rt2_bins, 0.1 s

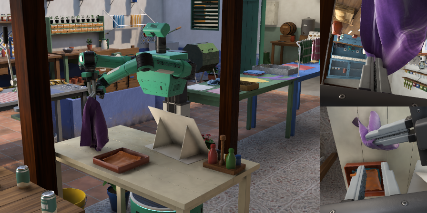R 675 -36 380, -1 6 -100, -100 -8 0, 25. L 669 -72 320, 87 26 -43, -28 96 1, 2. Base. Camera 2298 1907 887, -74 -63 -24, -65 76 -1

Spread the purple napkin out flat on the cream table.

0 129 128 131 128 128 128 180 128 128 128 128 128 128 255 128 128 128
